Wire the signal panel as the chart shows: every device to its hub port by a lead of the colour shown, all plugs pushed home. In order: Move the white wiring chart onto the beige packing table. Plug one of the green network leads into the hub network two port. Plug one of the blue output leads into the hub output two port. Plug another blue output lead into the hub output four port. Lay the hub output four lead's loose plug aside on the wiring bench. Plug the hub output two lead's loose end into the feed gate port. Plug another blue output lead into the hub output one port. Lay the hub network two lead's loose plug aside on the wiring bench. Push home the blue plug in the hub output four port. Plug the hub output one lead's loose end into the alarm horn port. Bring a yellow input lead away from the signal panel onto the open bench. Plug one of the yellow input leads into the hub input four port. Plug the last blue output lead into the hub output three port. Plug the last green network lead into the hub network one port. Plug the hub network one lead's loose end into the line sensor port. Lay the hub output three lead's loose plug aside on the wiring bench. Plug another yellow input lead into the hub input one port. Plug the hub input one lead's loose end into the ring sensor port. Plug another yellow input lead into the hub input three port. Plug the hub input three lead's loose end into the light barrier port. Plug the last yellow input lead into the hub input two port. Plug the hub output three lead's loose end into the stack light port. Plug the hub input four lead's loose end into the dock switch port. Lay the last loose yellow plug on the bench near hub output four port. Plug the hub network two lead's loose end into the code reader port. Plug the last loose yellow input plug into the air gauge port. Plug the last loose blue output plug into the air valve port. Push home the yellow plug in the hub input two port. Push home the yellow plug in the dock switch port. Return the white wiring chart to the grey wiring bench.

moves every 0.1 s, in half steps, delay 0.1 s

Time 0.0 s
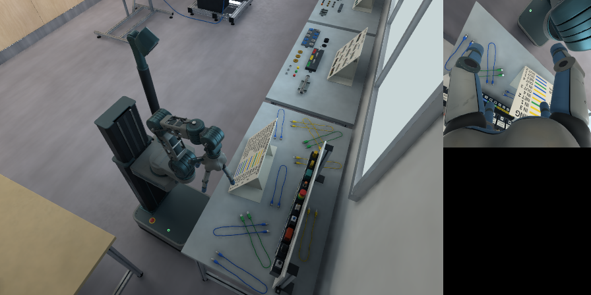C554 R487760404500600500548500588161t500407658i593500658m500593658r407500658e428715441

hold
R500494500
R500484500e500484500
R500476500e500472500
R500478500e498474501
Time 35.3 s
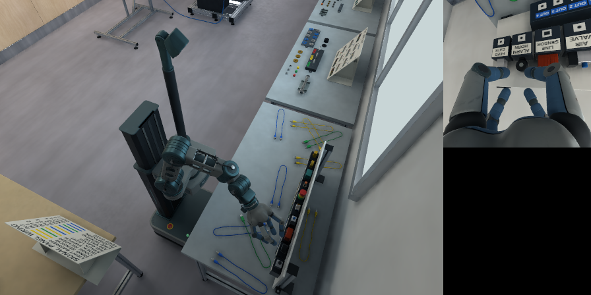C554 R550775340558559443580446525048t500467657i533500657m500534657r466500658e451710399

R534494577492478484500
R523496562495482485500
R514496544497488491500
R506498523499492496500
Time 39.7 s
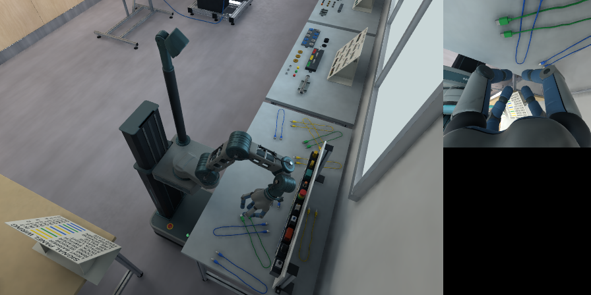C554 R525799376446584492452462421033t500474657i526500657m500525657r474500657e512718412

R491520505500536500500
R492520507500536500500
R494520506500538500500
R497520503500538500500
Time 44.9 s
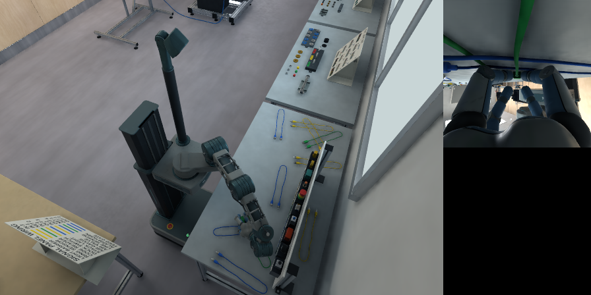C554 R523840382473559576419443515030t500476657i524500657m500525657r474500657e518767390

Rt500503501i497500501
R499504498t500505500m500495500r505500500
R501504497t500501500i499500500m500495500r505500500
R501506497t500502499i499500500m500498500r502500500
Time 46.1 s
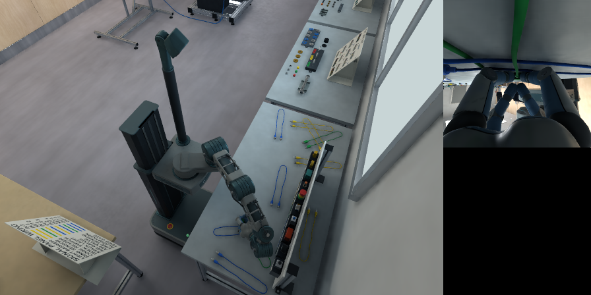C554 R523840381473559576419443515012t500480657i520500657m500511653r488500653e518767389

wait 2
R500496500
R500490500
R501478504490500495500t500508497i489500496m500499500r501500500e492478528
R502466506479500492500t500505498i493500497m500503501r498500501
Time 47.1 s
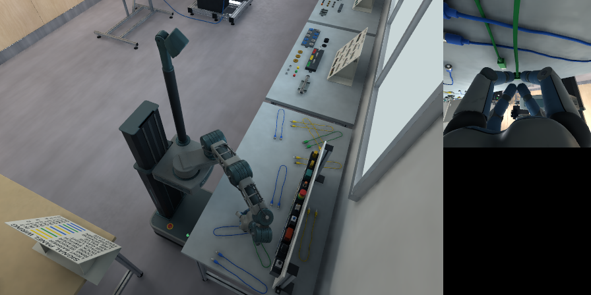C554 R524830383478577560414455526014t500480658i521500658m500513654r486500654e515756403

R511474507488468496500i491500496m500499500r501500499
R511478507492464496500t500505498i493500497m500501501r499500500
R510480505495462497500m500502501r498500501
R509480503497462499500i492500497m500501500r499500500
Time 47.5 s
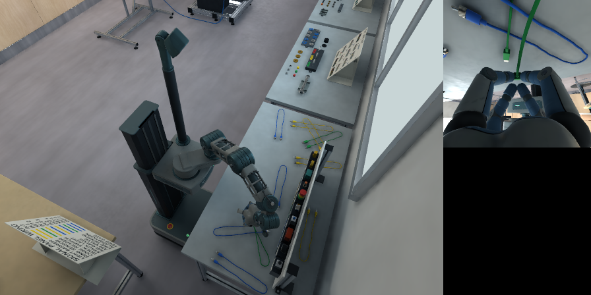C554 R526825384468583547408461508014t500480657i521500658m500513654r486500654e516742410

R507482502500462500500t500506497i491500496m500499499r501500499
R508484504500460500500t500505498i492500497m500499500r501500500
R508486504500460500500i493500497m500501501r499500501
R510486505501462502500
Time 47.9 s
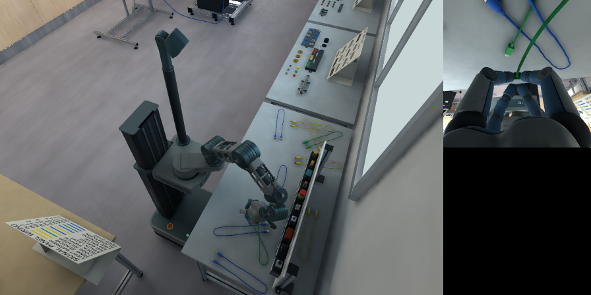C554 R527821384457583535410461481014t500480657i521500658m500513654r486500654e521731410

R509488503501462502500
R509488503501462502500
R508488506501462502500
R510490505501462502500
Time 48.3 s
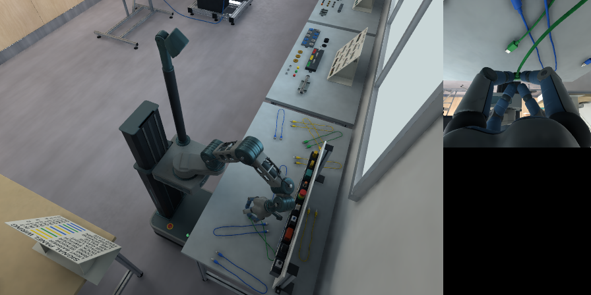C554 R529819385448583522419460456015t500480657i521500658m500514655r485500655e524727412

R510492505501462502500
R509492503500460500500
R509492503500460500500
R510492505499462503500
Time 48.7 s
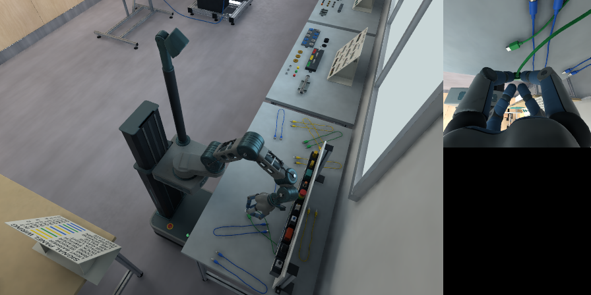C554 R531817385444582506435460435015t500480657i521500658m500514655r485500655e525725417

R510494505499462503500
R509494503499462503500
R509494503501462502500
R510496505501462502500
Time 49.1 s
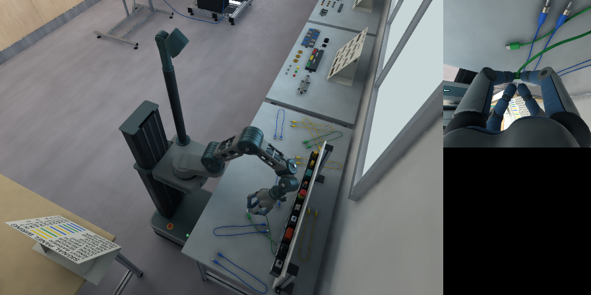C554 R533815385443581489457459420015t500480657i521500658m500514655r485500655e526723423

R510496505499462503500
R510496505499462503500
R512496504499460503500
R511496503498460501500
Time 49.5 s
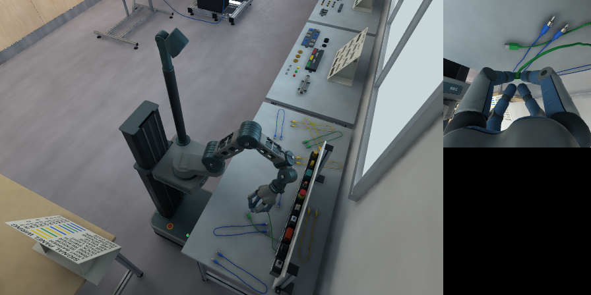C554 R535814386447580473482458411015t500480657i521500658m500514655r485500655e525721428

R510496505498462501500
R510498505498462501500
R511498503499462503500
R509500503499462503500
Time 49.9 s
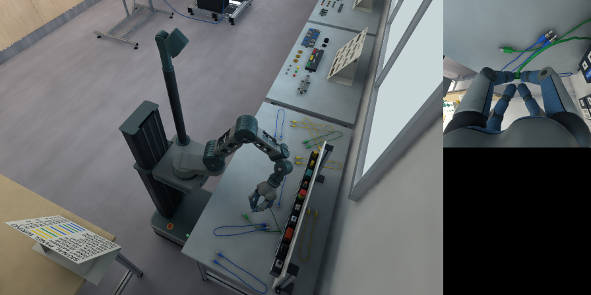C554 R538814386457580458509457410015t500480657i521500658m500514655r485500655e521718434

R510500505496462501500
R512500504496462501500
R512500504498462501500
R511500503498462501500
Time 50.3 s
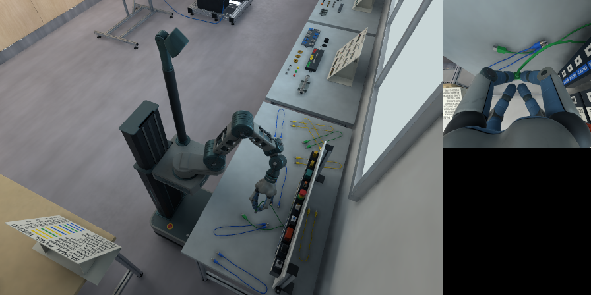C554 R540814386469578445535456417015t500480657i521500658m500514655r485500655e517715438

R509500503496462501500t500504498
R509502503496462501500
R511504503498460501500
R511502503497460499500
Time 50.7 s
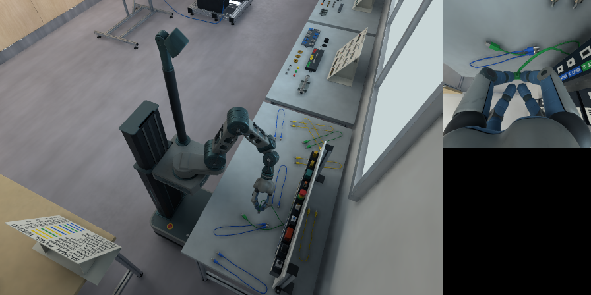C554 R543814387486576437557454432015t500480657i521500658m500514655r485500655e512713441

R511502503496462499500t500505498i492500496m500499499r501500499
R511504503496464499500i493500497m500501500r499500500
R509504501498470501500
R506502500498476501500e484496509
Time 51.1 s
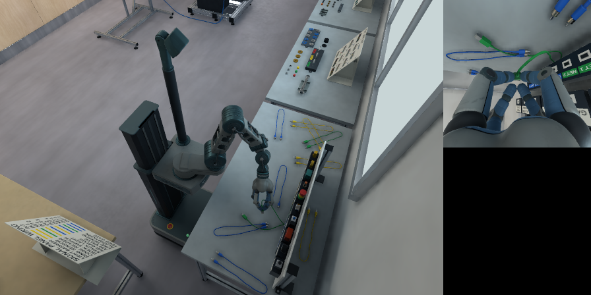C554 R546815387504575434573453451015t500480657i521500657m500514655r485500655e507711442

R507504502497478499500e490498528
R508504506497478499500m500499500r501500500e492500540
R509504503497472499500i491501496m500498499r502500499e486500540
R511504501497464499500t500506498i490501496m500497499r503500499e482500533
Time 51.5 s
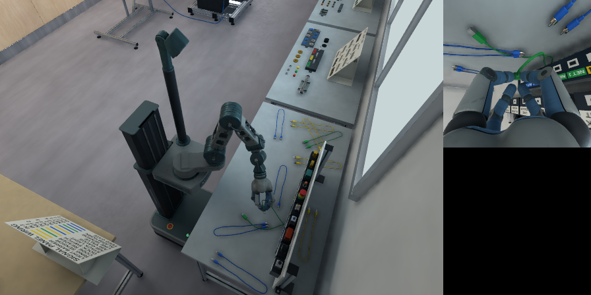C554 R548816388515574434581452465016t500480657i521500658m500514655r485500655e505710446

R511504501496462499500t500507497i489501495m500496498r504500498e478500522
R511506503495462497500t500508497i488501495m500496498r504500498e478500511
R513508500497462497500t500508496i487501494m500496498r504500498e479502501
R515508499497462497500e482502489
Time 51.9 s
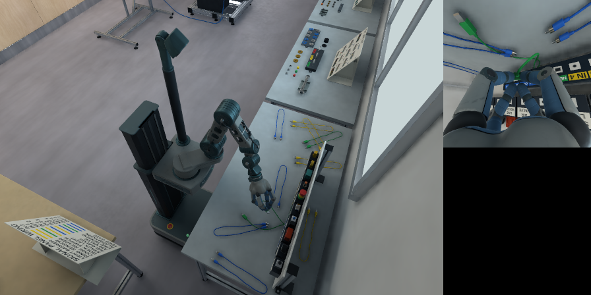C554 R552817388534571439586450490012t500481657i521500657m500511654r488500654e501710451

R515510499497460497500i486501494e484504478
R515512499496460495500t500508497e487506466
R516510499496462495500e491506454
R518512498496462495500e496512438
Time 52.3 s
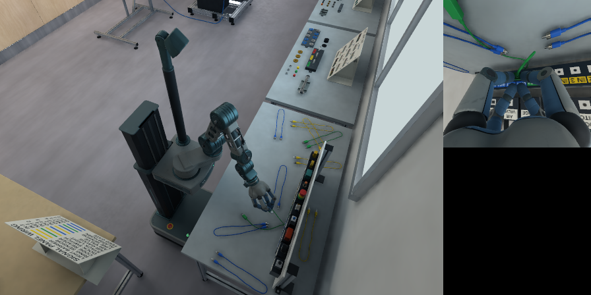C554 R555819388552568449584448516011t500481657i521500658m500511653r488500653e497711447

R522512495498460494500e494516432
R525514494497462491500e497528427
R535520491494470487500
R544526487494480487500
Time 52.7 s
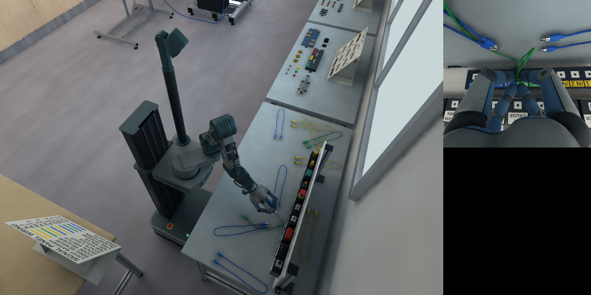C554 R560822388567564462574446539011t500481657i521500658m500511653r488500653e497715434

R546526485497488491500
R539520489
R522510495501498497500
Rt500507497i487501494m500498499r502500499
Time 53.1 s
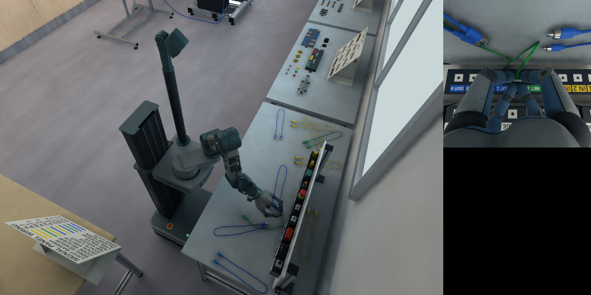C554 R569827385573559466568443546011t500481657i521500658m500511653r488500653e501723423

Rt500505498i491501496m500502501r499500501
Rt500503499i493501497m500504502r496500502e491510518
Ri493501497e491510518
Ri493501497r498500501e495506516
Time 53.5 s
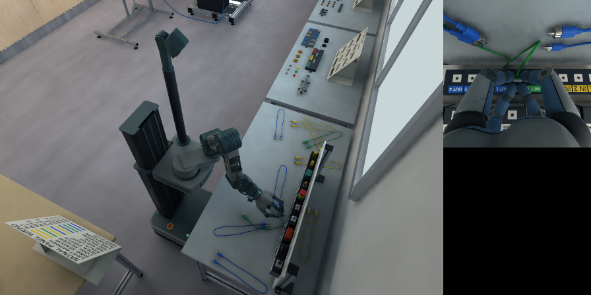C554 R569827385573559466568443546014t500480658i521500658m500513655r486500655e502723422

R500500500t500504498i493501497
hold
R502500499499500498500t500506497i490501496m500497499r503500499
R504502499499502496500t500510495i484501492m500491495r509500495
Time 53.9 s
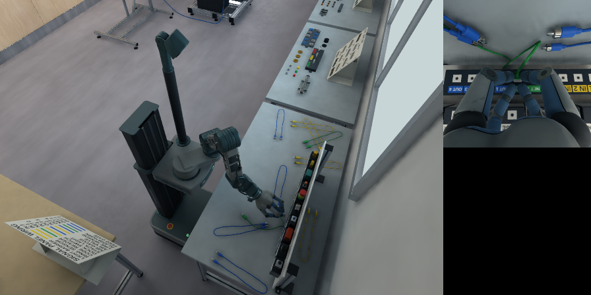C554 R569827385573559466568442546016t500480658i521500658m500514655r485500655e501724425

R508502499499502496500t500514493i479501489m500487492r513500492
R512502498t500513494i479501489
R511500496t500513494i478501488m500490494r510500494
R505500496t500513493i477501487m500490494r510500494
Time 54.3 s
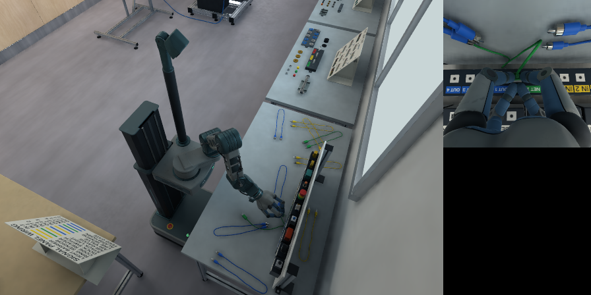C554 R571827384574557465567441546009t500481657i521500657m500509652r490500652e502725424

R501500497i477501487
Rt500514493i477501487m500489494r511500494
Ri477501488
Ri477501488
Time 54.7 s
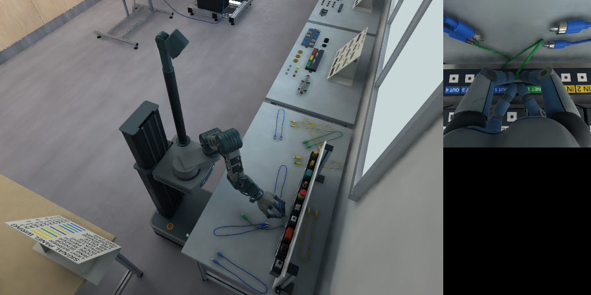C554 R572827384574557465567441546009t500482657i520500657m500509652r490500652e502725423

R502500499i477501488
R506500498t500513494i477501488
R509500497i477501488
R511500496i477501488
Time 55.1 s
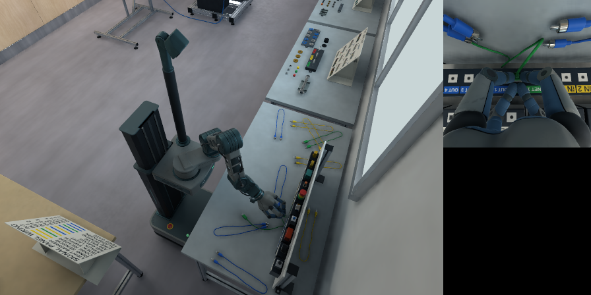C554 R573827384574557465567441546009t500481657i520500657m500509653r490500653e503726423

R513500494i477501488m500490494r510500494
R517498494t500515492i474501485m500487492r513500492
R521496493t500518490i470501482m500483489r517500489
R521496493t500521488i466501478m500479485r521500485
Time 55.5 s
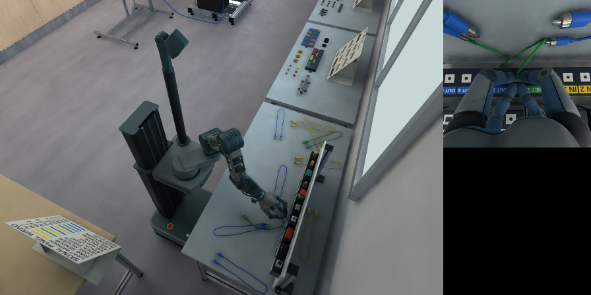C554 R574827383574558465567442545009t500481657i520500657m500509652r490500653e504726424

Rt500524486i462501474m500475481r525500481
R517498494t500527483i459501469m500472477r529500477
Rt500530480i457500466m500470474r531500474
Rt500529481i457500467
Rt500520489i470500481m500479485r521500485
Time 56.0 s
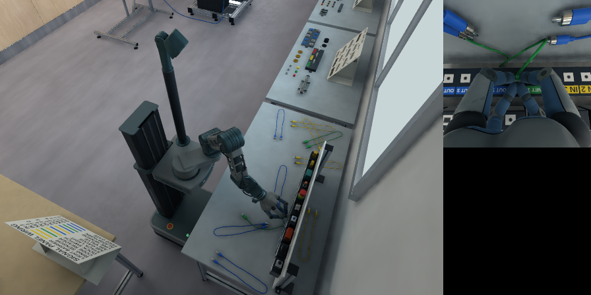C554 R575827383573559465568442545007t500482656i519500656m500508652r491500652e505725424

R511498496t500505498i492500497m500495497r505500497
R508498497t500498500i502500500m500502500r498500500
R504500499t500497500i503500500m500503500r497500500
R499502498t500498500i503500500m500503500r498500500
R498502501499500498500i501500499
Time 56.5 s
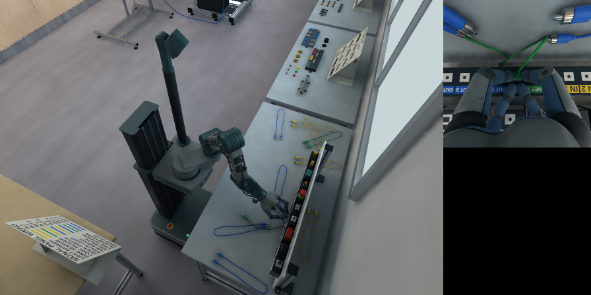C554 R575827383574558465567442546015t500478656i523500657m500512653r488500653e505725424

R498500501t500499500
R498500501
R496500501499500498500
R491502503496498493500
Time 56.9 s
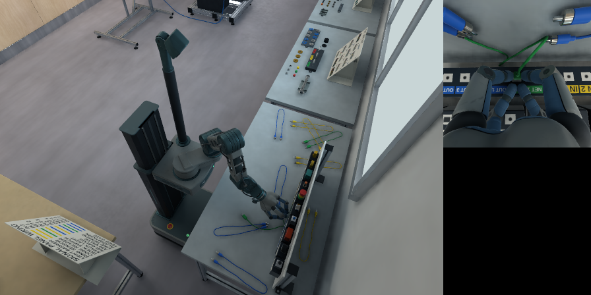C554 R575827383574557465567441546017t500477657i524500657m500513653r487500653e505726424

R487502504491498486500
R485500505490498482500
R487500504491500486500t500501499
R492500501495500491500t500501500m500505501r495500501
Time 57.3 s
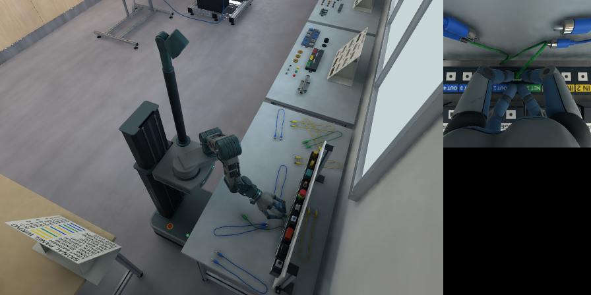C554 R572827384579548462561438550017t500477656i524500656m500513653r487500653e502731419

Rt500499501i500500501m500508503r492500503
Rt500498501i501500501m500509503r491500503
Rt500498501m500507503r493500503
Rm500505502r495500502
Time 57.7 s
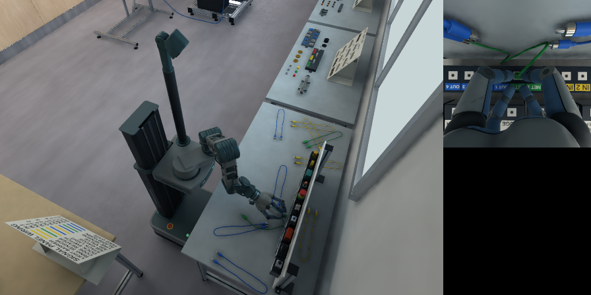C554 R572827384581545462559437551025t500476657i524500657m500520655r480500656e500734417

hold
R504500499m500502501r498500501
R508500499
R512502498
